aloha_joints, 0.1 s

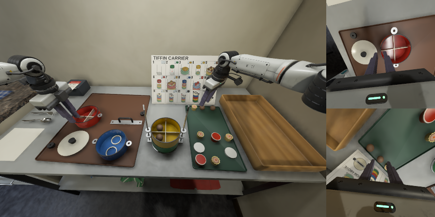R joints 94 27 -107 51 -75 74 -17, 638 -249 70, 9 8 -99, -63 78 1, 46. L joints 104 63 -111 82 -82 83 -76, 495 435 92, 0 0 -100, 100 -7 0, 22. Torso joints 381. Base. Head 0 45. Camera 151 0 502, 71 0 -71, 0 -100 0
[1.817, 1.093, -1.936, 1.433, -1.436, 1.444, -1.327, 0.17, 1.648, 0.475, -1.873, 0.895, -1.301, 1.296, -0.294, 0.36, 0.381, 0.000, 0.000, 0.000, -0.001, 0.786]

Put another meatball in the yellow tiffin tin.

[1.816, 1.093, -1.936, 1.432, -1.435, 1.444, -1.327, 0.17, 1.648, 0.471, -1.873, 0.889, -1.304, 1.293, -0.295, 0.36, 0.381, 0.000, 0.000, 0.000, -0.001, 0.785]
